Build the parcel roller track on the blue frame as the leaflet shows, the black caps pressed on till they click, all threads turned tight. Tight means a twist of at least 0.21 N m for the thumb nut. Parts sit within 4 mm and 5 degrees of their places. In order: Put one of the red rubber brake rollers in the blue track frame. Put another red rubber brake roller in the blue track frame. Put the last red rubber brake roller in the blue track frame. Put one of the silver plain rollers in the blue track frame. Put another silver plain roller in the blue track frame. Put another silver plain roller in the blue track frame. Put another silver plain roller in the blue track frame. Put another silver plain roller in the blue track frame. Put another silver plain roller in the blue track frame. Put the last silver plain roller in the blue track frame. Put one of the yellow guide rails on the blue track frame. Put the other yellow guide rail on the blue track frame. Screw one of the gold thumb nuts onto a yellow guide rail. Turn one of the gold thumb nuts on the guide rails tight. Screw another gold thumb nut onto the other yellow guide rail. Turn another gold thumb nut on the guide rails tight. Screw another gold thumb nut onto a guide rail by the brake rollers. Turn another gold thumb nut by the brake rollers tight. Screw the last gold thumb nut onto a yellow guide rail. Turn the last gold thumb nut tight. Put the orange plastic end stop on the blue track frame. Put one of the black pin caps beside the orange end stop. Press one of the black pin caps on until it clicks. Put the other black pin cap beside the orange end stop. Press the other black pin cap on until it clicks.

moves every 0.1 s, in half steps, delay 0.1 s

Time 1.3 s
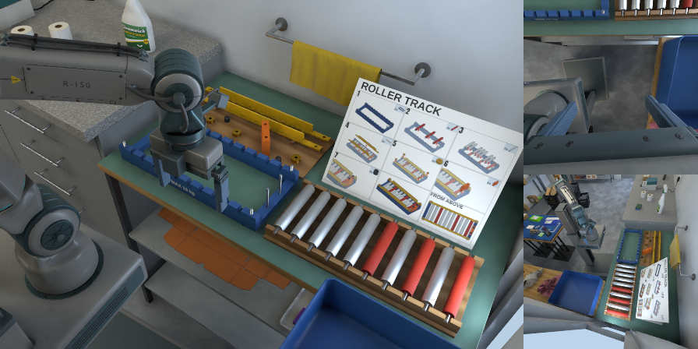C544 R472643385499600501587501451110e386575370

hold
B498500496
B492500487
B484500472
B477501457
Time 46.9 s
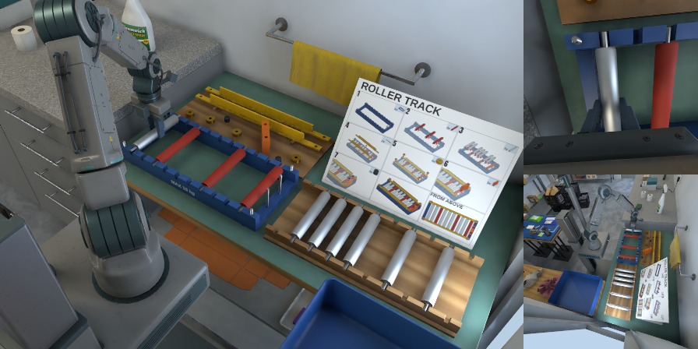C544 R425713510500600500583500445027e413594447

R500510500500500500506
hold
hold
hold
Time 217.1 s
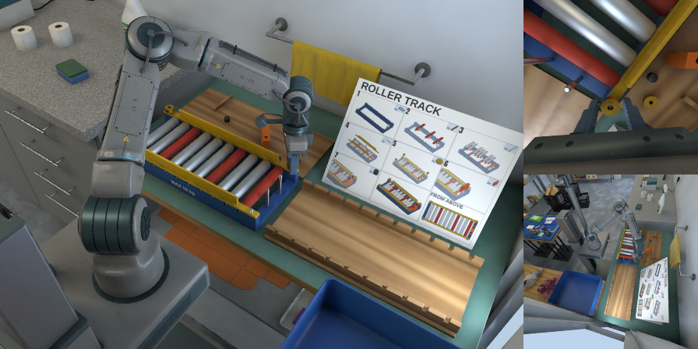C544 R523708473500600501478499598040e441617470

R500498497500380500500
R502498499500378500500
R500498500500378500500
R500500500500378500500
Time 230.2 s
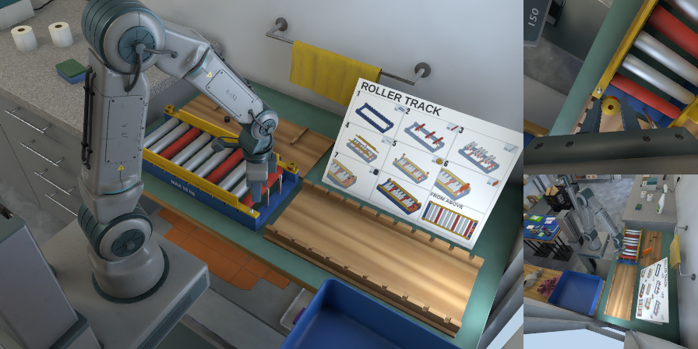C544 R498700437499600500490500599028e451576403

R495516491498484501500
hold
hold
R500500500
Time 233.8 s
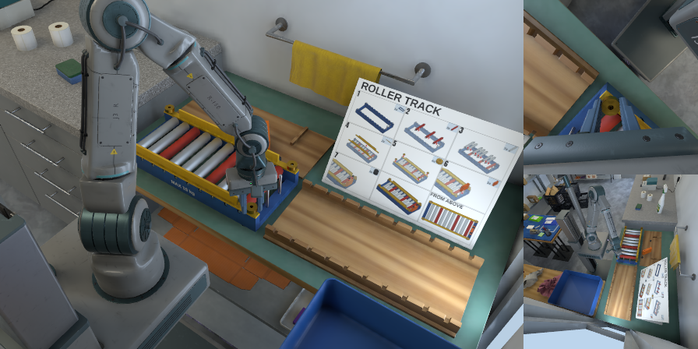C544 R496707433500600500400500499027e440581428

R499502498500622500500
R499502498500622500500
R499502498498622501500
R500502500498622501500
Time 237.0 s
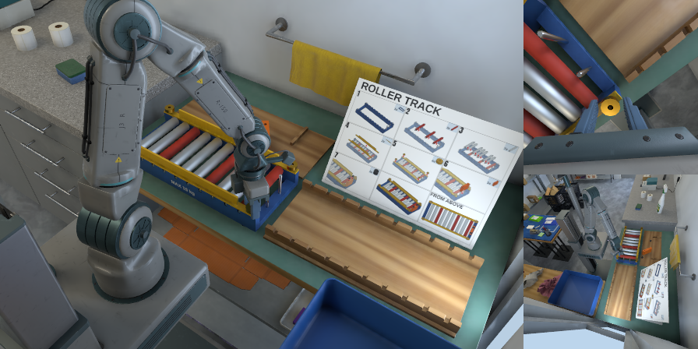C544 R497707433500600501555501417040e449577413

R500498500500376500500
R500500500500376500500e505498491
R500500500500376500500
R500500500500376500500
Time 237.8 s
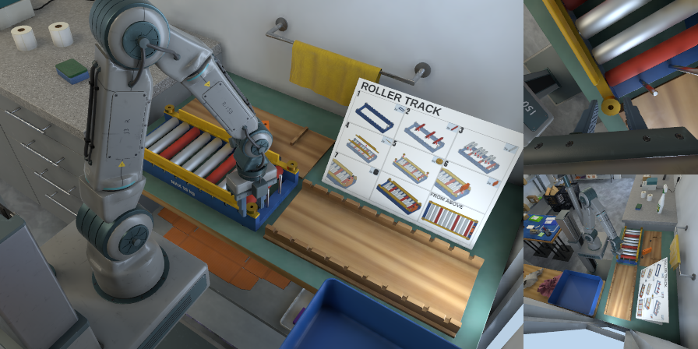C544 R497707433499600500569501572040e453577408

R499500498500376500500
R500500500500376500500
R500500500500380500500
R500500500502410499500
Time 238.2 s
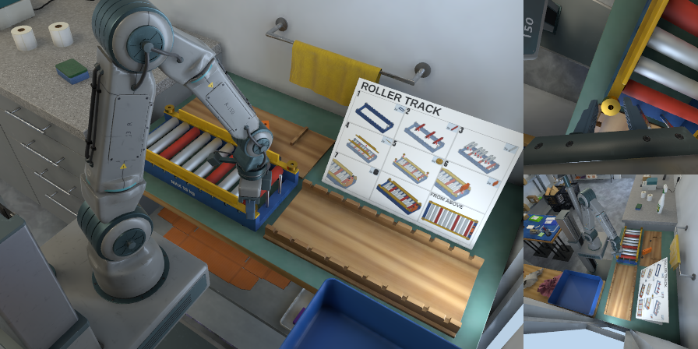C544 R497707433499600499498501600040e454577407

R500500500502444499460
R500498500500474500500
hold
hold
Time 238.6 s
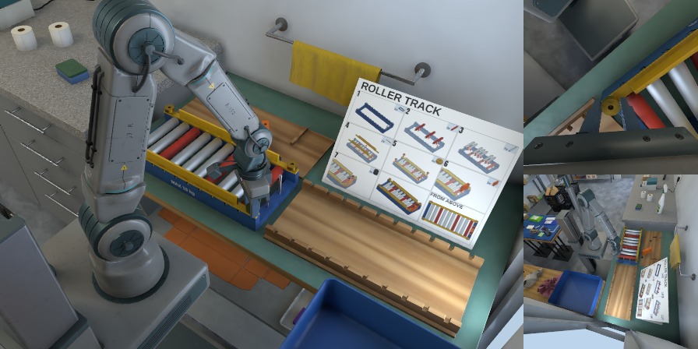C544 R496707433500600500462500593029e454577405

hold
R500500500500500500500
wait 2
R500500500500548500500
R500500500500594500500
R500500500500616500500
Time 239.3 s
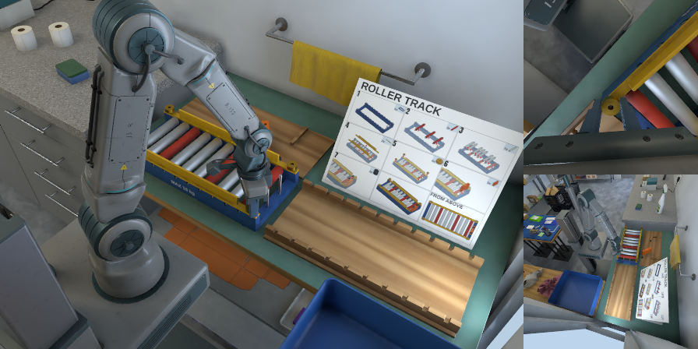C544 R496707433500600500494500600029e454577406

R500500500500616500500
R500500500500618500500e489500516
R500500500500618500500
R500500500500618500500
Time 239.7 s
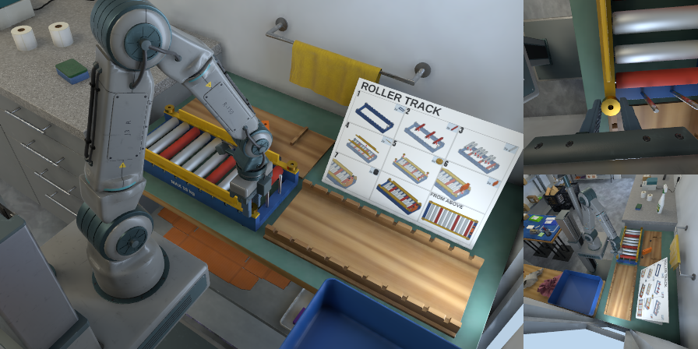C544 R496707433500600500571500571029e452577409

R500500500500618500500
R500500500500618500500
R500500500500618500500
R502500499500618500500
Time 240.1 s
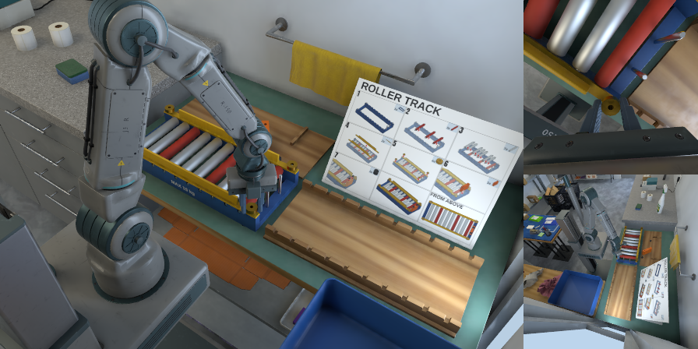C544 R496707433500600500600500494029e451577411

R502500499500616500500
R502500499500618500500
R502500499500618500500
R500500497500618500500
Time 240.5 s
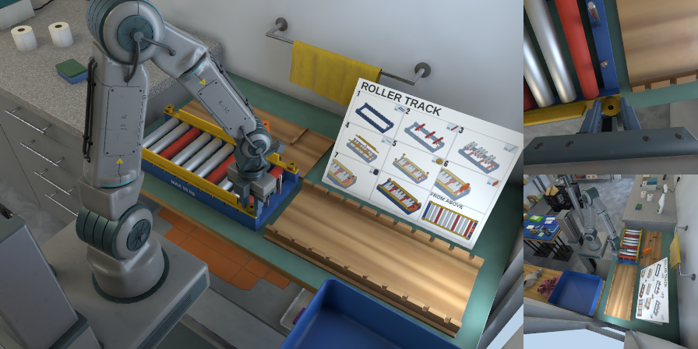C544 R496707433500600500561500421029e449577414

R500500497500618500500e484502522
R500500497500618500500
R499500498500616500500
R499500498500616500500
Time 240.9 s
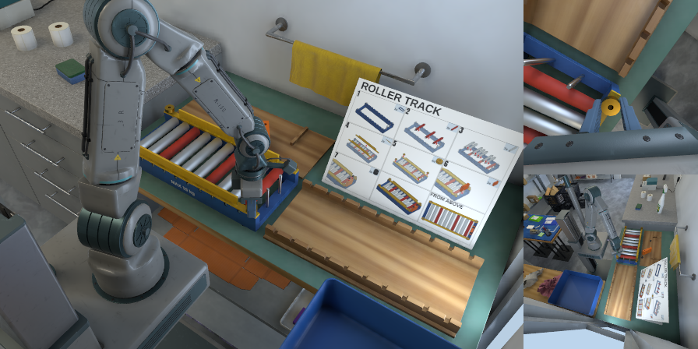C544 R496707433500600500482500402029e446578418

R499500498500618500500
R499500498500618500500
R499500498500618500500
R499500498500618500500e476514544
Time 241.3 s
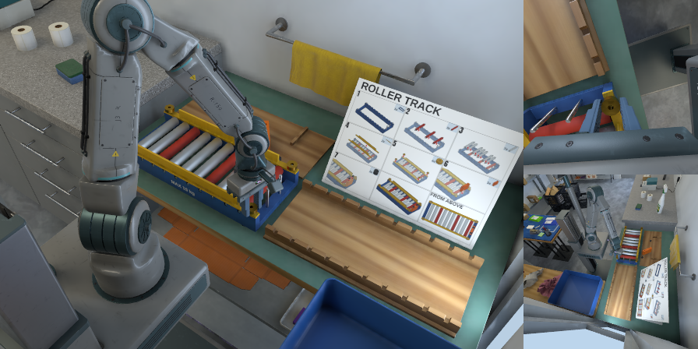C544 R496707433500600500414500449029e443580424

R499500498500618500500
R499500498500618500500
R499500498500618500500
R499500498498616501500
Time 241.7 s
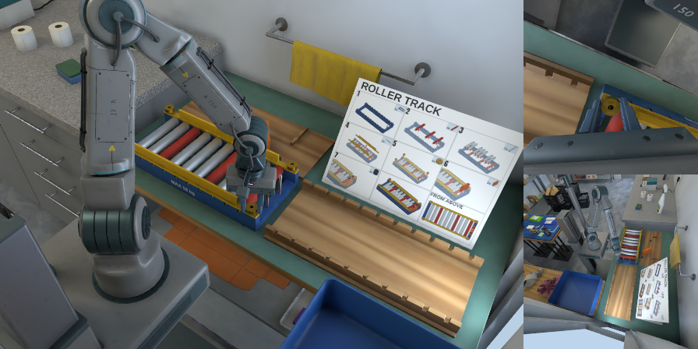C544 R496707434500600501405500531029e437584434

R499500498498616501500
R499500498498618501500
R499500498500618500500
R499500498500618500500
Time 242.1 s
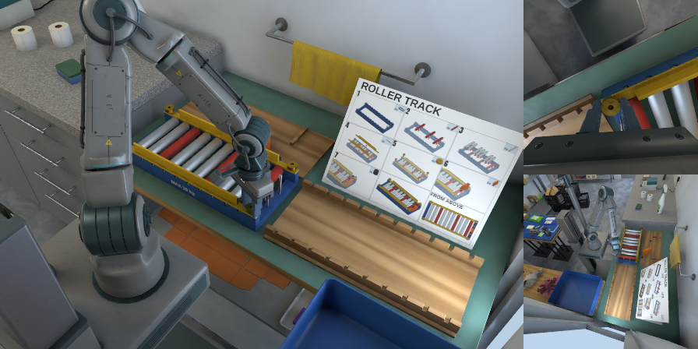C544 R497707434500600501460499592029e431591447

R499500498498612501500
R499500498498586501500
R499500498498554501511e484540541
R500500500498526501500
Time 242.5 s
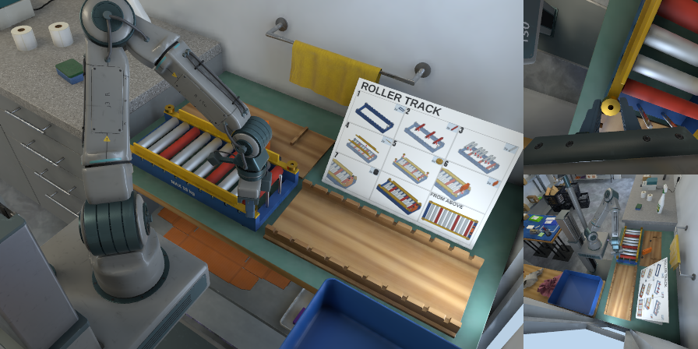C544 R497707434499600501522499598030e427600457

hold
hold
hold
hold
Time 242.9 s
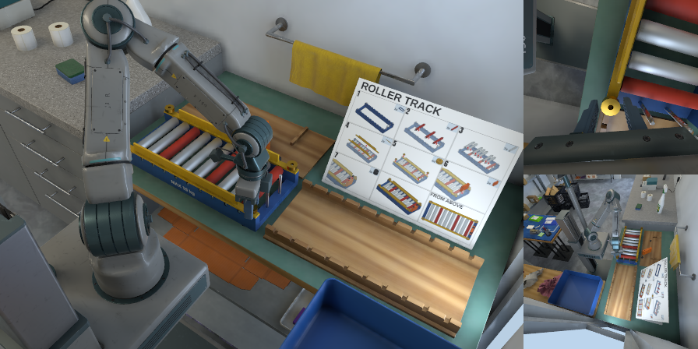C544 R497707434499600501525500597040e427602458

R499500498500452500500
R499500498500406500500
R499500498502384499500
R500500500502384499500
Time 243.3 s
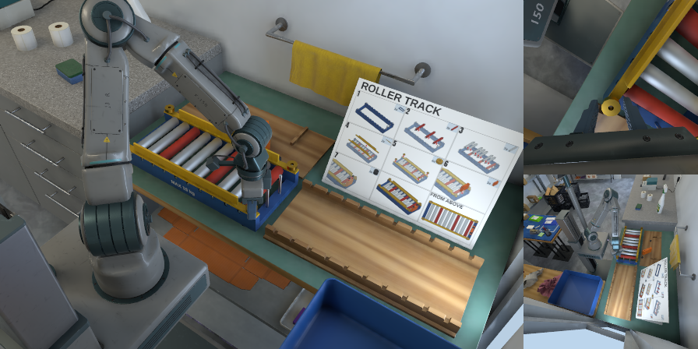C544 R496708434499600501473499596040e429595451

R500500500500382500500
R500498500500382500500
R500498500500382500500
R502500499500384500500
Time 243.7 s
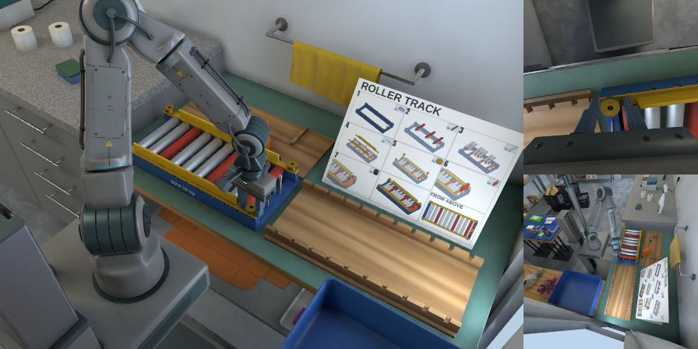C544 R496707433500600500410499543040e435586438

R502500499500384500500
R500500500500384500500
R500498500500384500500
R500500500500384500500
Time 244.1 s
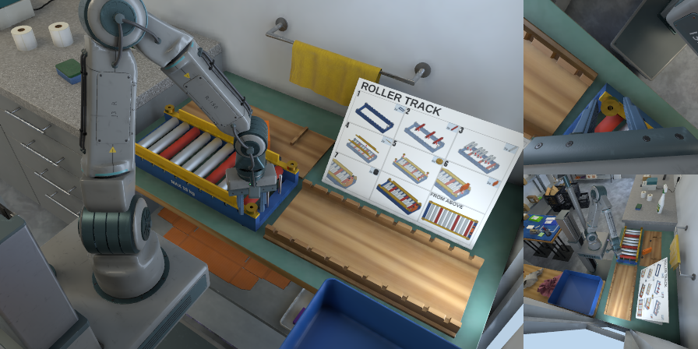C544 R496708433500600500404500471040e440582429

R502500499500384500500
R502500499500382500500
R500500500500382500500e516492475
R500500500500384500500
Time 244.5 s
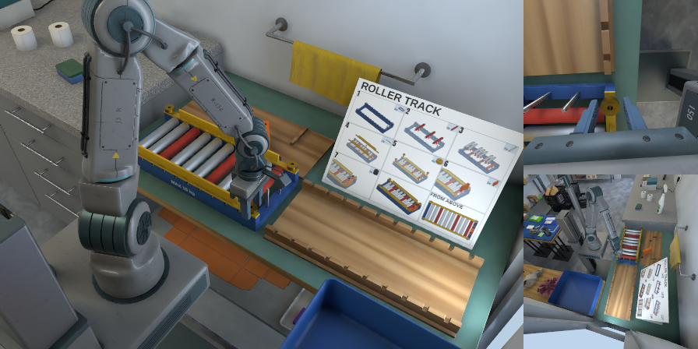C544 R497708433500600500459500409040e445579421

R500500500500384500500
R500500500500384500500
R500500500500382500500
R500500500500382500500
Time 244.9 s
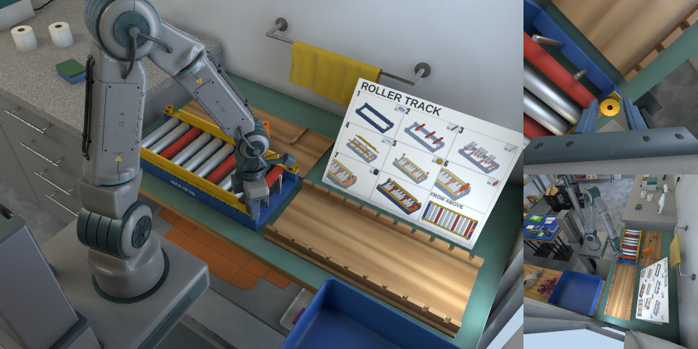C544 R496708433500600501550501413040e448578415

R500500500500384500500
R500500500500384500500
R500500500500384500500
R500500500500382500500
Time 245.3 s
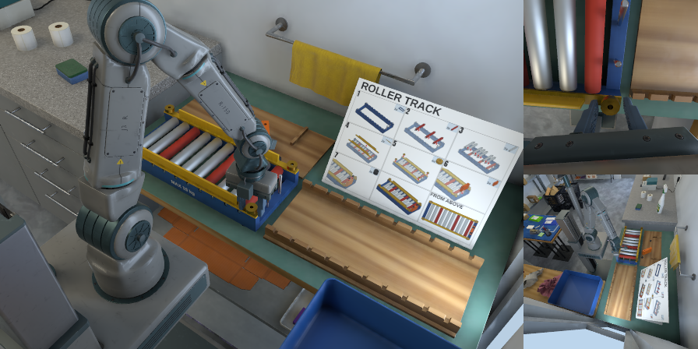C544 R496708433500600501598500480040e451577411

R500498500500382500500
R500498500499382498500
R500500500499384498500
R500502500500384500500e505500496
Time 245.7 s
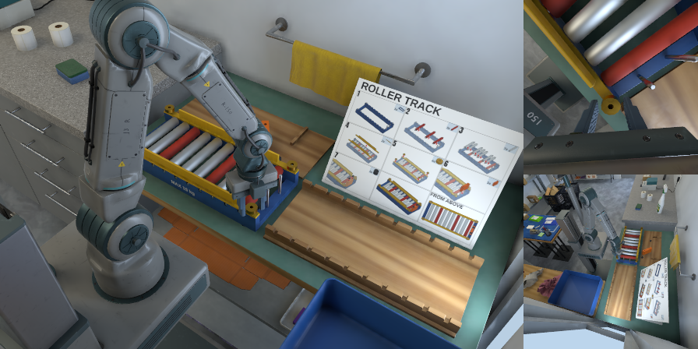C544 R497707433500600500586500551040e452577409

R500500500500384500500
R498500501500382500500
R500500500500382500500
R500500500500388500500
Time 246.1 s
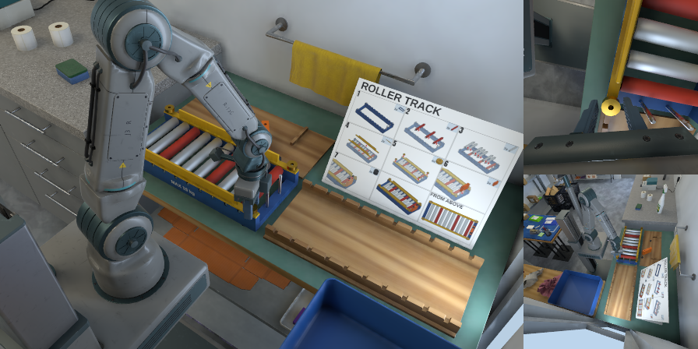C544 R496708433500600500508500600040e454577407

R500500500500414500500
R500500500500446500460
R500500500500474500500
hold
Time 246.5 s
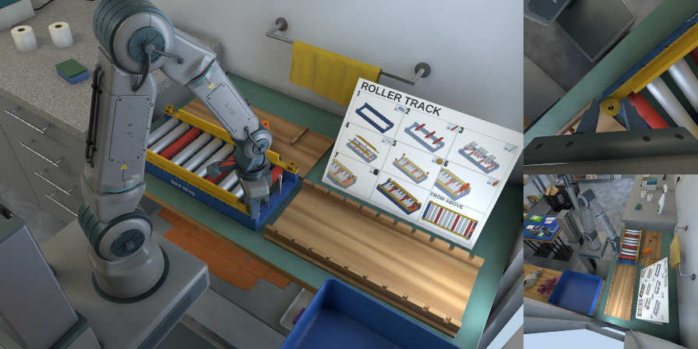C544 R496708433500600500464500593029e454577406

hold
hold
hold
R500500500500548500500
R500500500500594500500
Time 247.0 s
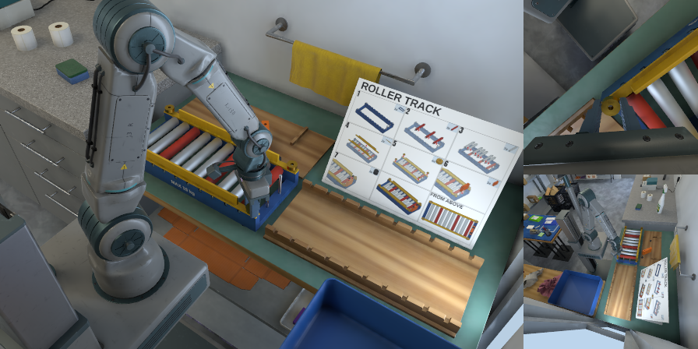C544 R496708433500600500475500597029e454577406

R500500500500616500500
R500500500500618500500
R500500500500618500500
R502500499500618500500
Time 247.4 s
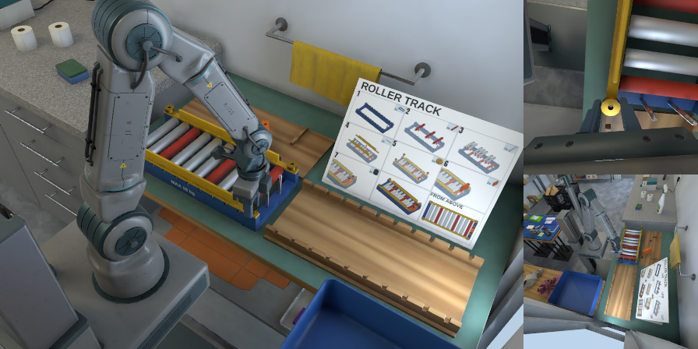C544 R496708433500600500555500583029e453577408

R502500499500618500500
R502500499500618500500
R502500499500618500500e488500517
R502500499500618500500
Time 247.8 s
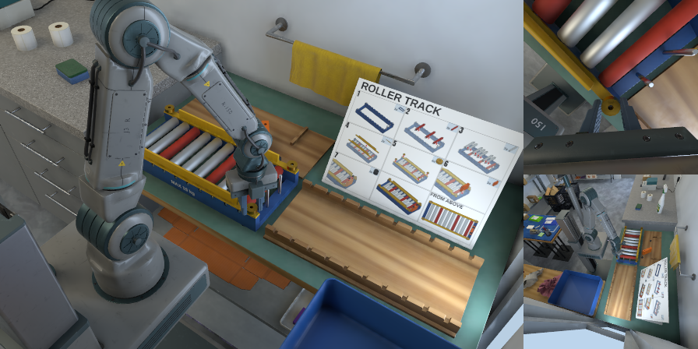C544 R496708433500600500597500524029e452577410

R500500497500618500500
R500500497500618500500
R500500497500618500500
R500500497500618500500
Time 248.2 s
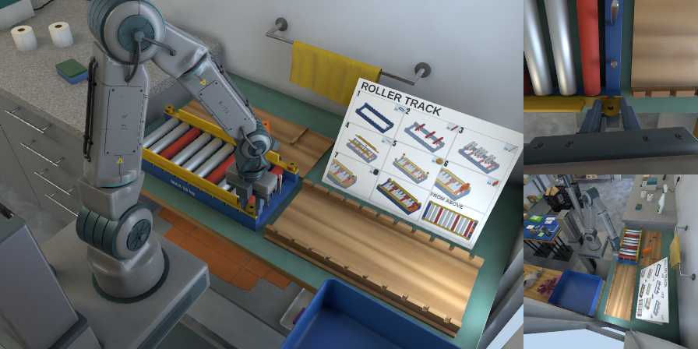C544 R497708433500600501576501435029e449577414

R500500497500618500500
R500500497500618500500
R500500497500618500500
R499500498500618500500e482506529
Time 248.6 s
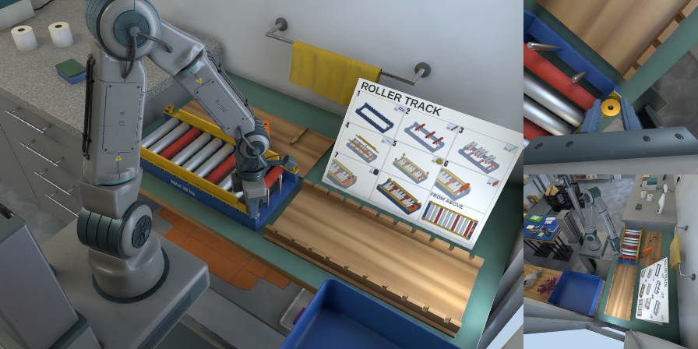C544 R497708433500600500501500400029e447578417

R499500498500618500500
R499500498500618500500
R499500498500618500500
R499500498500618500500
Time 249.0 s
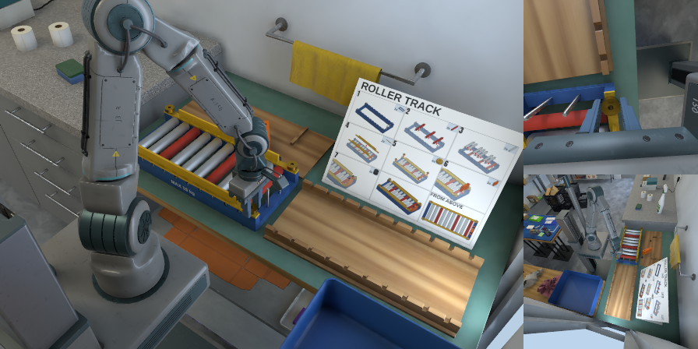C544 R496708433500600500425500434029e443580424

R499500498500618500500
R499500498500618500500e472520552
R499500498500618500500
R499500498498618501500
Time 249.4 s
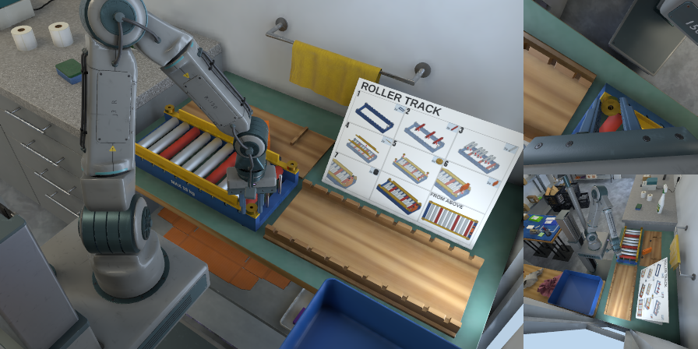C544 R496708433500600501400500502029e439582431

R499500498498618501500
R499500498498616501500
R499500498500616500500
R499500498499618498500
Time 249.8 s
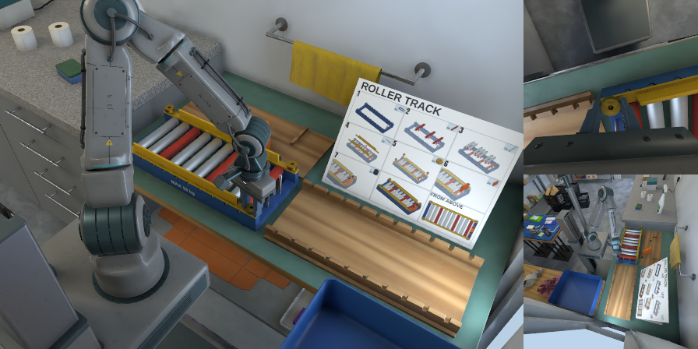C544 R496708434499600501435499576029e433589443

R499500498498618501500
R500500500498612501500
R500500500498586501500
R500500500499554498511
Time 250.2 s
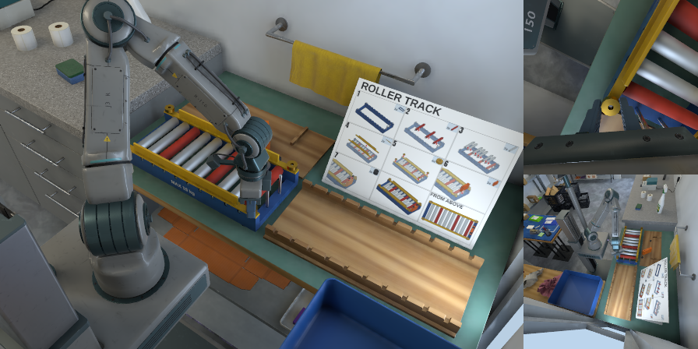C544 R496708434499600501511499599029e428599455

R500500500499526498500
hold
hold
hold
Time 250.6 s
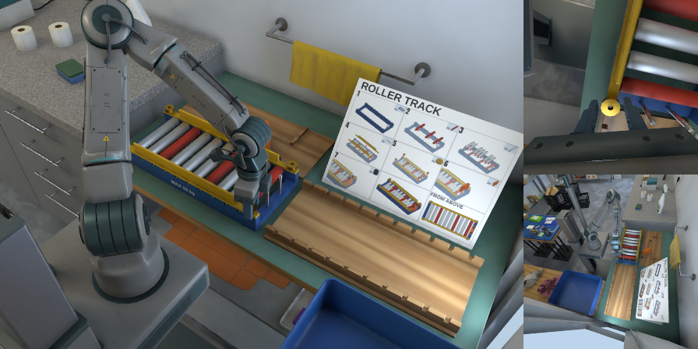C544 R496708434500600501528499596040e426602459

hold
R499500498500450500500
R499500498498402501500
R499500498500380503500
R502500499500378500500
